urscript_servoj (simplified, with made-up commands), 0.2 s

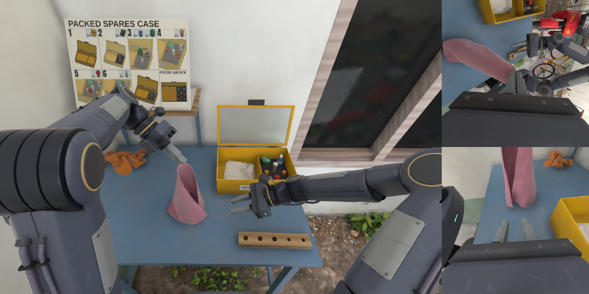R joints 23 37 21 116 44 41 -132, 412 -48 104, 2 87 -50, 100 -3 0, 29. L joints -38 32 -55 80 42 100 -32, 449 119 295, -22 -65 -73, -23 -69 68, 2. Torso joints 475. Base. Head 0 41. Camera 57 0 696, 75 0 -66, 0 -100 0
right: servoj([0.4092, 0.6450, 0.3642, 2.0180, 0.7723, 0.7237, -2.2959])
right: rq_move(188)
left: servoj([-0.6630, 0.5499, -0.9531, 1.3972, 0.7347, 1.7368, -0.5651])
left: rq_move(251)
set_torso([0.475])
set_base([0.000, 0.000, 0.0000])
set_head([0.0011, 0.7219])

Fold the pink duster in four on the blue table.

right: servoj([0.3524, 0.7079, 0.3465, 1.9384, 0.6872, 0.8005, -2.2622])
left: servoj([-0.6625, 0.5500, -0.9531, 1.3971, 0.7352, 1.7377, -0.5645])
left: rq_move(254)
